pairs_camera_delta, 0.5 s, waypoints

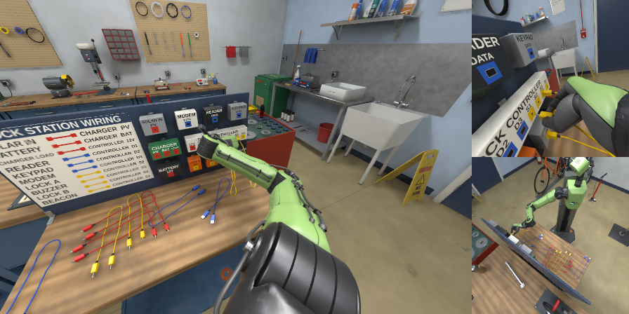R -50 -58 753, -24 11 96, 92 -29 26, 2, tips 17 35 124, 16 58 125, 7 46 62, -10 43 56. Base. Head -60 36. Camera 607, 0 -81 -58

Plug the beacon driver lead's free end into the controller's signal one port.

position x=+1 y=+0 z=-1 rotation rx=-0.1 ry=+0.1 rz=-0.1 grip=-2 thumb thumb_x=+2 thumb_y=+19 thumb_z=-7 index index_x=+3 index_y=-19 index_z=-8 middle middle_x=+0 middle_y=-1 middle_z=+0 ring ring_x=+0 ring_y=+0 ring_z=+0 | base forward=+0 left=+0 turn_left=-0.1 | head pan=+0.4 tilt=+0.0
